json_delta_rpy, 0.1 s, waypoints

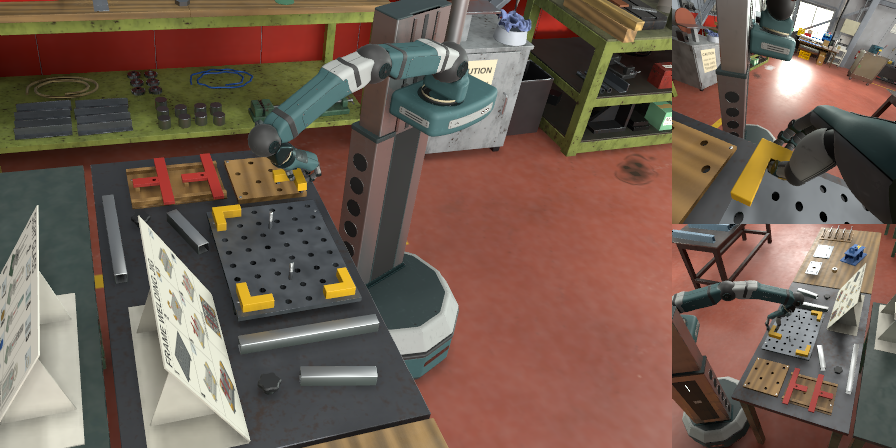R 33 -524 155, -37 21 -90, 48 88 1, 18, tips 15 31 124, 25 63 126, 6 65 124. Base. Camera 1138 -1574 1196, -53 58 -61, 68 72 10

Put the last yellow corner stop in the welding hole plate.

{"arm": {"position": {"x": 2.1, "y": 4.3, "z": -6.2}, "rotation": {"roll": -0.2, "pitch": 0.4, "yaw": -0.1}, "grip": 0.04, "thumb": {"thumb_x": 6.9, "thumb_y": 26.2, "thumb_z": -10.2}, "index": {"index_x": -3.3, "index_y": -17.1, "index_z": -6.6}, "middle": {"middle_x": -0.1, "middle_y": -6.6, "middle_z": -2.5}}, "base": {"forward": -0.2, "left": 0.0, "turn_left": 0.0}}
